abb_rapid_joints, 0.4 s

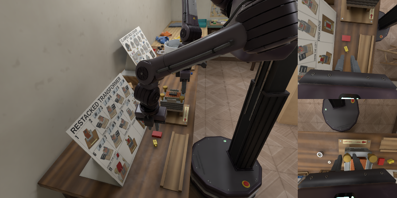R joints 123 -7 -135 114 -34 14 -147, 351 9 153, 0 0 -100, 16 99 0, 33. L joints 105 46 -132 84 -53 27 -156, 520 278 142, -7 -25 -96, -96 27 0, 20. Torso joints 790. Base. Camera 514 775 629, 3 -82 -57, -100 0 -6
T_ROB_R: MoveAbsJ [123.4,-6.8,-135.3,114.1,-33.9,13.7,-146.8], vmax, fine, tool0;
T_ROB_R: g_MoveTo 32.8;
T_ROB_L: MoveAbsJ [104.7,45.9,-131.9,83.9,-53.4,27.1,-155.6], vmax, fine, tool0;
T_ROB_L: g_MoveTo 19.7;
Set_torso [790.0];
Set_base [0.0,0.0,0.0];

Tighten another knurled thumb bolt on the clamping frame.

T_ROB_R: MoveAbsJ [123.1,-6.2,-135.2,114.5,-34.1,12.7,-145.1], vmax, fine, tool0;
T_ROB_R: g_MoveTo 16.8;
Set_base [0.1,0.1,0.0];
